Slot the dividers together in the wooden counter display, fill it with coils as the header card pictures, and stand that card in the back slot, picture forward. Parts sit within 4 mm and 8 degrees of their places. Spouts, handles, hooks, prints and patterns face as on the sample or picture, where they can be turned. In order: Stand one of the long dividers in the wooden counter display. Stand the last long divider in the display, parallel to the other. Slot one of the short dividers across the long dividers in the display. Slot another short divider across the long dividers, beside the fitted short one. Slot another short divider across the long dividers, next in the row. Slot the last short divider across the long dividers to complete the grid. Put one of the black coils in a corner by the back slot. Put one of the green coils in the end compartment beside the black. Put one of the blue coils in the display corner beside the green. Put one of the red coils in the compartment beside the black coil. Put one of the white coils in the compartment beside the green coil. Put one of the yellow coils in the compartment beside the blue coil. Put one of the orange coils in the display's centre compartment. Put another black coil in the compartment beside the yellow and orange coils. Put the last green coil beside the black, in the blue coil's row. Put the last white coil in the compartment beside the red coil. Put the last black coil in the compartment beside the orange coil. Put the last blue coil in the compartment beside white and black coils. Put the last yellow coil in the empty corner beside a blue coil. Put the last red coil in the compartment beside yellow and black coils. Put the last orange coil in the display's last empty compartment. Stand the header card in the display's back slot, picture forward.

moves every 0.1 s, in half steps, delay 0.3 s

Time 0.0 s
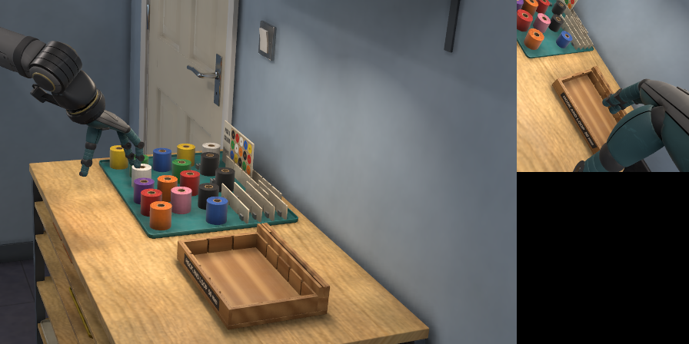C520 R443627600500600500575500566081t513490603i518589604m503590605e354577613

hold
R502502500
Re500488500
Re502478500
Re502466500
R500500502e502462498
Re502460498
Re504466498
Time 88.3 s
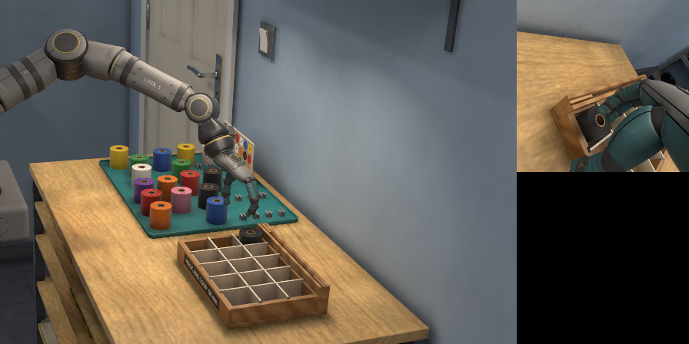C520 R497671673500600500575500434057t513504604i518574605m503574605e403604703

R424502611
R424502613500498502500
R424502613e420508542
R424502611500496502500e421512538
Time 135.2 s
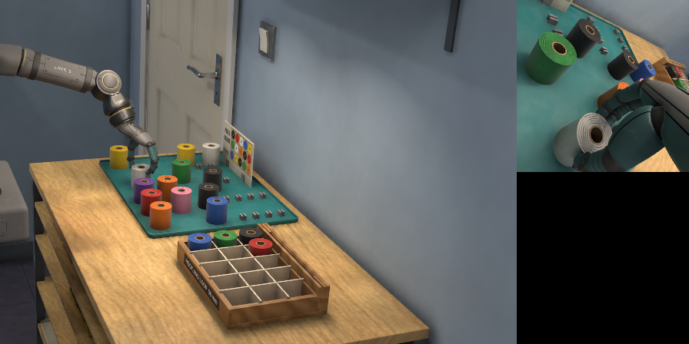C520 R438683750500600500585500448045t513509605i518567605m503565605e346615729

R502486500
R503462497t501517497i499488498m500493499
R509432486
R518408465
R533410439e504452483
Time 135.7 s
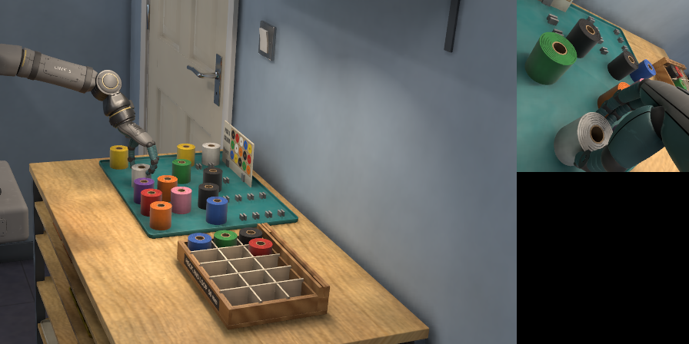C520 R438682750500600500585500448042t513511605i518566606m503566605e346615729

R549432412
R561460395
R567482385500498500500
R568492381
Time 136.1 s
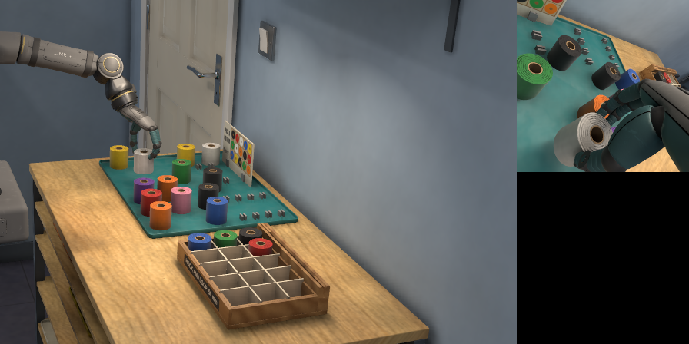C520 R440670745500600500585500448041t513511604i518565605m503565605e346608726

R567496379
R567498379
R567498379
R567498379500498500500e574472474
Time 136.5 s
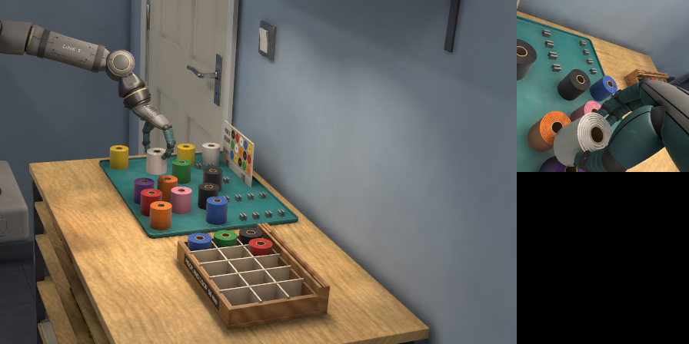C520 R452664725500600501586500449041t513511604i518565605m503565605e354599723

R567496379e577472469
R567496379e581474462
R568496381
R568496381
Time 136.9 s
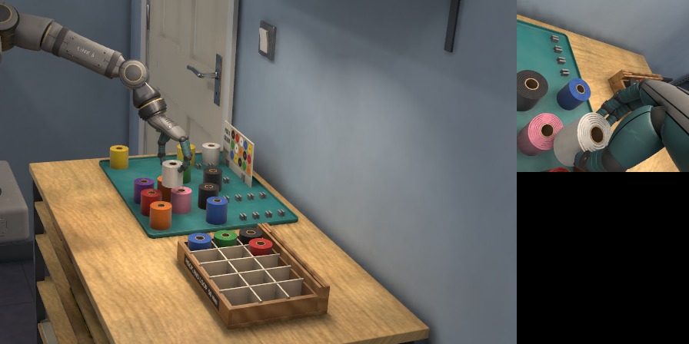C520 R462664707500600501586501449041t513511604i518565605m503565605e363595720

R567496379500498498500
R567496379
R566496379
R566496381
